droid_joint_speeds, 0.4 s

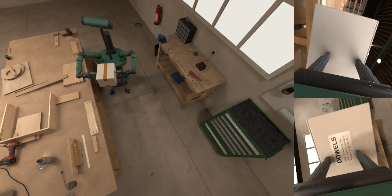R joints 39 44 27 78 66 95 -27, 559 -131 219, 5 100 -1, 0 -1 -100, 80. L joints 55 54 57 80 48 81 -20, 558 128 220, 5 -100 1, 1 1 100, 80. Torso joints 533. Base. Camera 1633 404 1493, -44 9 -89, 13 99 4

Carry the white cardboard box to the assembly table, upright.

[0.00, 0.00, 0.00, 0.00, 0.00, 0.00, 0.00, 0.27, 0.00, 0.00, 0.00, 0.00, 0.00, 0.00, 0.00, 0.27, 0.000, -0.038, -0.013, -0.116]
